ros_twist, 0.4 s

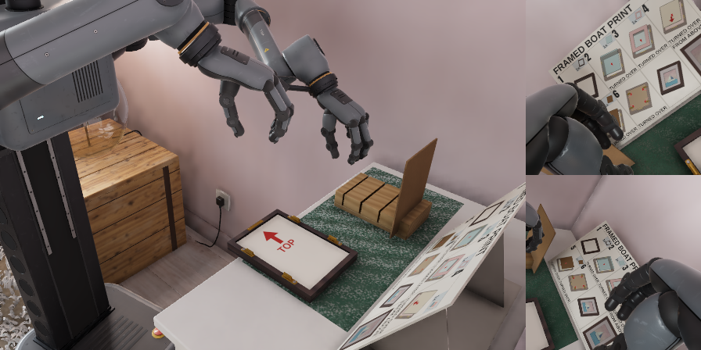R 588 -14 367, 10 7 -99, 90 41 12, 40, tips 17 19 124, 26 75 125, 6 75 125, -15 76 121. L 647 249 211, 16 -4 -99, -97 20 -16, 28, tips 17 -24 124, 26 -69 125, 6 -69 124, -13 -40 67. Base. Camera 906 -543 666, -42 73 -53, 86 51 2

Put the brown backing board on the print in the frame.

right_twist: {linear: {x: 0.000, y: 0.000, z: 0.000}, angular: {x: 0.00, y: 0.00, z: 0.00}}
right_gripper: {position: 0.040}
right_thumb: {thumb_x: 0.000, thumb_y: 0.000, thumb_z: 0.000}
right_index: {index_x: 0.000, index_y: 0.000, index_z: 0.000}
right_middle: {middle_x: 0.000, middle_y: 0.000, middle_z: 0.000}
right_ring: {ring_x: 0.000, ring_y: 0.000, ring_z: 0.000}
left_twist: {linear: {x: 0.170, y: 0.128, z: 0.076}, angular: {x: 0.05, y: 0.20, z: 0.01}}
left_gripper: {position: 0.028}
left_thumb: {thumb_x: 0.000, thumb_y: 0.000, thumb_z: 0.000}
left_index: {index_x: 0.000, index_y: 0.000, index_z: 0.000}
left_middle: {middle_x: 0.000, middle_y: 0.000, middle_z: 0.000}
left_ring: {ring_x: 0.000, ring_y: 0.000, ring_z: 0.000}
cmd_vel: {linear: {x: 0.000, y: 0.000}, angular: {z: 0.000}}
